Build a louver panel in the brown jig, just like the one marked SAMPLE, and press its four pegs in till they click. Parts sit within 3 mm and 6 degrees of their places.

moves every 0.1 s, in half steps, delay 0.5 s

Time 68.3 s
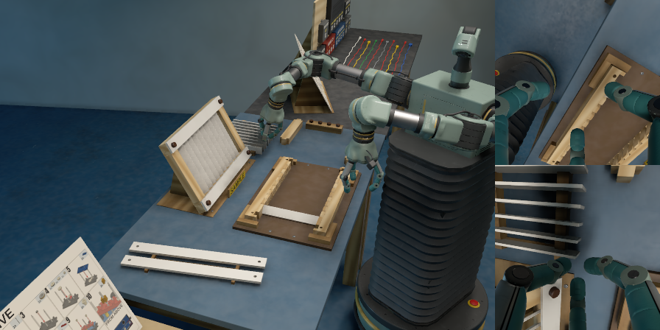C530 R519744735482596522562528427017t500483647i514509646m486509647e570686780 L582715595500600500421500439068t500542647i537479646m464479646e652668588

R484504591488550497500
R484504591488548497500
R484504591487548499500
R484504591487550499500
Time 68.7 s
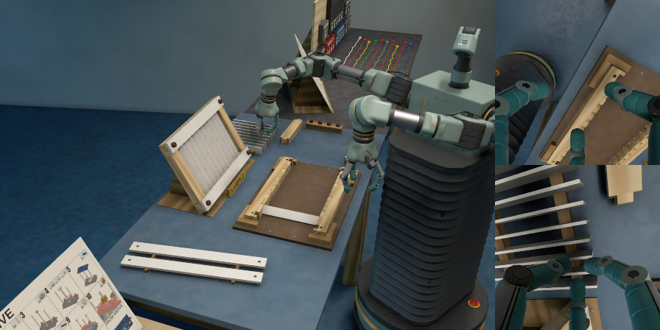C530 R517745749491598519541521411017t500483647i514509646m486509647e573689786 L582715595500600500421500439068t500542647i537479646m464479646e652668588

R484504589489550500500
R484502589488550501500
R485502588488548501500
R486502586488546503500
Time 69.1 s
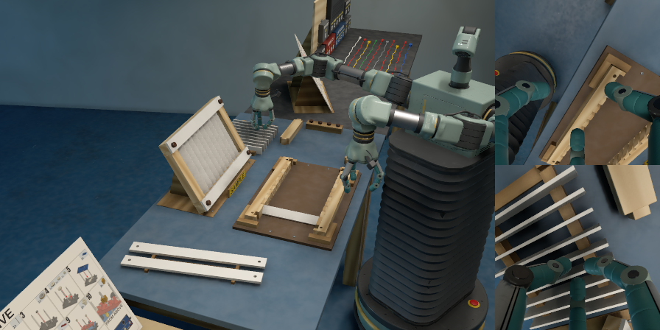C530 R514746764498599514516514402017t500483647i514509646m486509647e577691790 L582715595500600500421500439068t500542647i537479646m464479646e652668588

R488502576490542502500
R491502564492534503500
R495500546495524502500
R499498526497514503500
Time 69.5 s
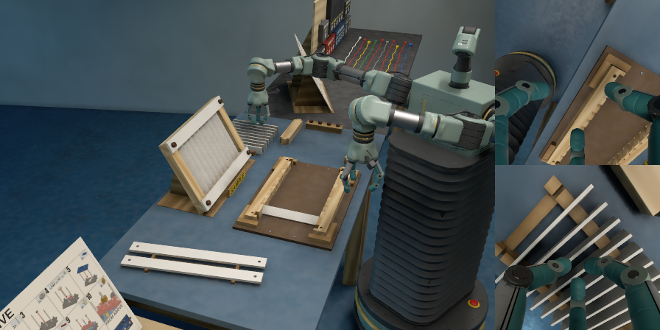C530 R511747778501600507489507401017t500483647i514509646m486509647e579693793 L582715595500600500421500439068t500542647i537479646m464479646e652668588

hold
R503496503
hold
hold
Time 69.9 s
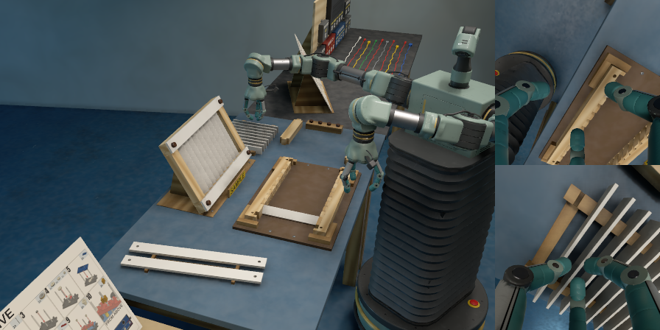C530 R509749789501600501468501405017t500483647i514509646m486509647e579693794 L582715595500600500421500439068t500542647i537479646m464479646e652668588

R504508500
R504522500
R506534501
R506538501502500501500
R506538501
